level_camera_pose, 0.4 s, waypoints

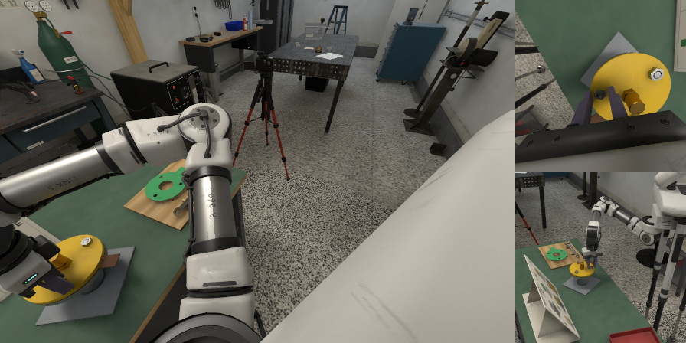R -408 440 134, 0 100 0, -88 0 48, 29. Base. Camera 575, 0 68 73, 100 0 0
R398610284500600500412500548029 B500500500

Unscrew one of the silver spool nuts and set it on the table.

R398610283500600500489500599029
